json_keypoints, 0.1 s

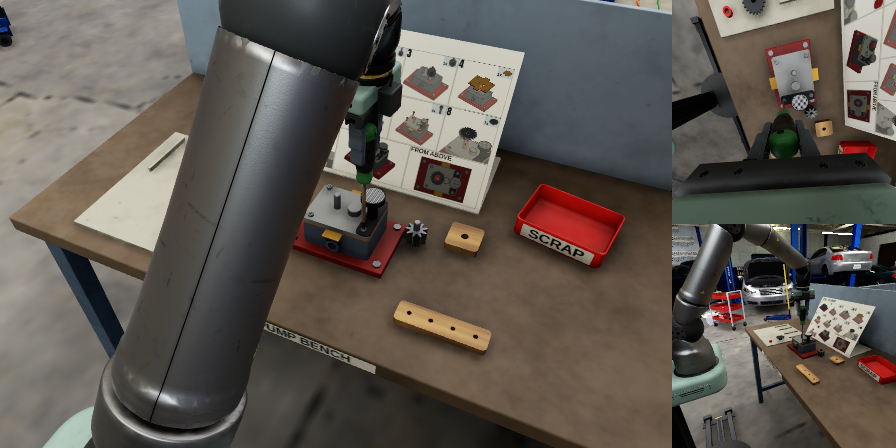R 562 30 247, 0 0 -100, 99 -12 0, 33. Camera -47 -217 741, 64 31 -70, 43 -90 -1
{"arm": {"points": [562.6, 29.9, 367.3, 536.2, 33.5, 247.3, 588.5, 27.2, 247.2]}}

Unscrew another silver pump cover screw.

{"arm": {"points": [563.6, 30.4, 366.4, 555.1, 35.6, 246.4, 571.7, 24.4, 246.5]}}
